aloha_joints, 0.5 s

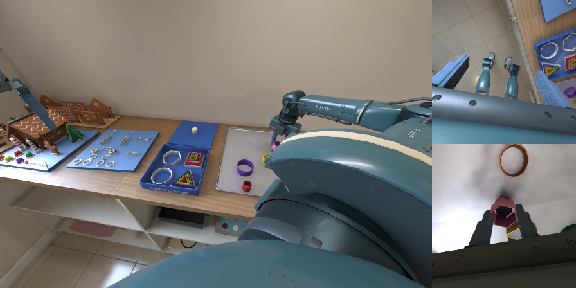R joints 87 111 -97 97 -90 80 -102, 235 -618 57, -1 0 -100, -100 4 1, 38. L joints 123 12 -104 65 -58 98 -129, 511 57 323, 0 0 -100, 0 -100 0, 110. Torso joints 392. Base. Head -46 40. Camera 88 -61 480, 53 -55 -64, -72 -70 0
[2.140, 0.212, -1.818, 1.130, -1.021, 1.709, -2.255, 1.00, 1.511, 1.942, -1.701, 1.688, -1.570, 1.390, -1.789, 0.35, 0.392, 0.000, 0.000, 0.000, -0.799, 0.700]

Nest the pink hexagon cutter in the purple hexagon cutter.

[2.140, 0.209, -1.818, 1.127, -1.021, 1.710, -2.255, 1.00, 1.485, 1.920, -1.769, 1.667, -1.566, 1.296, -1.790, 0.31, 0.392, 0.000, 0.000, 0.000, -0.799, 0.700]
